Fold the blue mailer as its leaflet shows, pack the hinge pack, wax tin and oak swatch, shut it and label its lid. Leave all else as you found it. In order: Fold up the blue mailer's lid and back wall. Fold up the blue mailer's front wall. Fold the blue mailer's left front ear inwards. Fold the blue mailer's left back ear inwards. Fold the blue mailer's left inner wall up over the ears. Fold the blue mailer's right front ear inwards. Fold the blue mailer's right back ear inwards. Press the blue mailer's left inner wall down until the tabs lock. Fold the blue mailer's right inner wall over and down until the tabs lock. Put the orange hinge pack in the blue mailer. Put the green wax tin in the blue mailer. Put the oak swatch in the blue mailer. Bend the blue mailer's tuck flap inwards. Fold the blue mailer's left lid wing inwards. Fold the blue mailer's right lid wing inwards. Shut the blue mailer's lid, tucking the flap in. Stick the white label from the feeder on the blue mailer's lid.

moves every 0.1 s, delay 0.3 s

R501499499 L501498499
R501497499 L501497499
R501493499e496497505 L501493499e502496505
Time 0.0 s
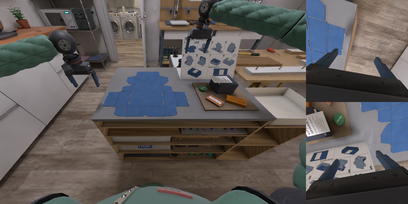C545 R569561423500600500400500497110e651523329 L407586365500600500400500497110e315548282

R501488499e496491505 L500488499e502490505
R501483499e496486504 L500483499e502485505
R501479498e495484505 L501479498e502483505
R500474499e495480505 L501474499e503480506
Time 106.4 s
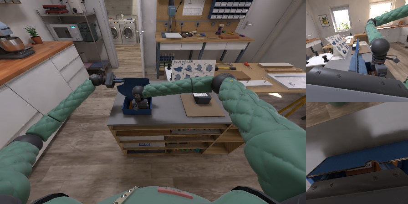C545 R475666383500600500400500500098e595578360 L448605410600500500500541409002e346624295

L501512492548500500500
L501513495548500500500
L502513497546500500500
L502513499543500500500
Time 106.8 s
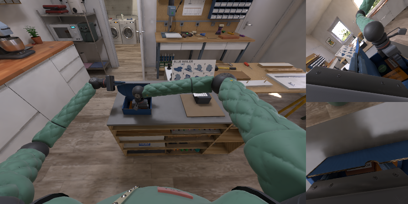C545 R475666383500600500400500500098e595578361 L448609406600500500500589455002e351634290

L502511501537500500500e520517502
L502506501523500500500e512509503
L501502500508500501528e506503504
L500499499497500501500
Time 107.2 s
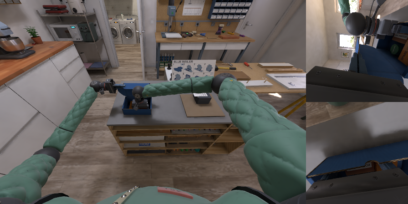C545 R475666383500600500400500500098e595578360 L448615405600500500500598518002e360645287

L497497498492500500532
L482494498486500500500
L466493499480500500516
L457492499480500500500
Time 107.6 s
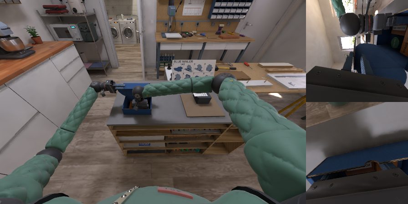C545 R475666383500600500400500500098e595578361 L448616405600500500500596527033e362647287

L458493499482500500500e478480497
L458493499483500500500
L461495501488501501516
L478501506508504503500
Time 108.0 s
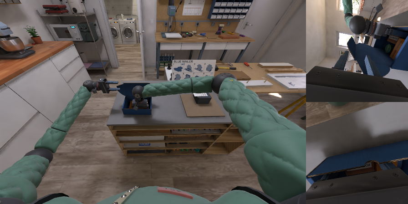C545 R475666383500600500400500500098e595578360 L433614405600500500500600501050e355641284

L494506511527506506500
L502510514536508507500
L502510515538509508500e519497530
L501510515538508507500e516495528
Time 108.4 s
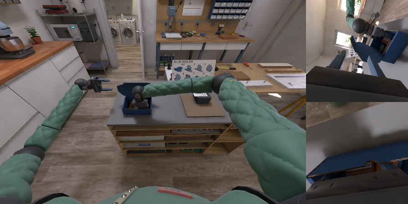C545 R476666383500600500400500500098e596578361 L420614407600503497497600499066e349635284

L500510515538508507500
L500511516538508508500
L500510517538508508500
L501510517537508507500
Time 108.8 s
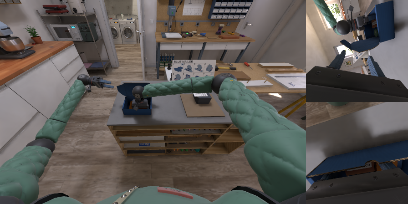C545 R475666383500600500400500500098e595578360 L420619413598517490491584554066e355635294

L500509517537508507500
L500510518539508508500e508496513
L503511516535507507500e507498510
L519515509524505505500
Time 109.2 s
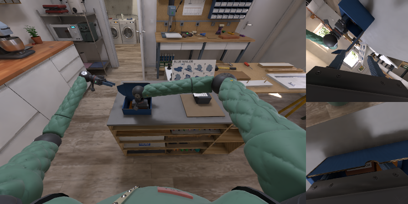C545 R475666383500600500400500500098e595578360 L419624421594533493493540591066e360634301

L536519501511502502500
L535516490504500500500
L523510481502499500500
L513504474
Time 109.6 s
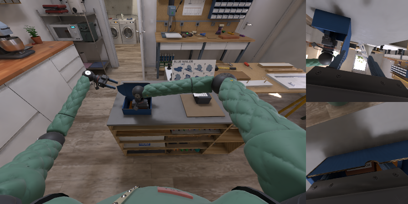C545 R475666383500600500400500500098e595578360 L425630427591542500500498600066e363634304

L509501471
L515500471
L521499476500501500497
L527498483
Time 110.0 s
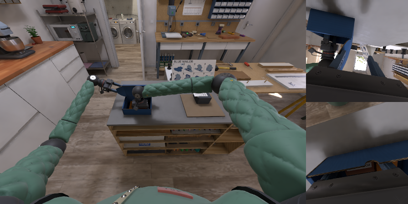C545 R475666383500600500400500500098e595578360 L433635418591542503499495600065e365641297

L530498490499501500482
L531499495
L530499499500500499484
L523499503
